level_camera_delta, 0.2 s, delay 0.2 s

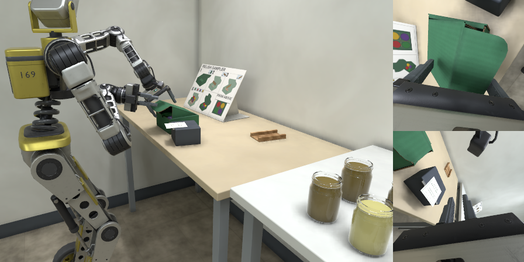R -174 267 1173, 98 18 3, 18 -98 1, 20. L -157 341 1359, 43 87 24, -76 49 -42, 110. Base. Camera 1250, 0 32 95, 100 0 0

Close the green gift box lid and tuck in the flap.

R500500500 L522493512494500511486 B500500500
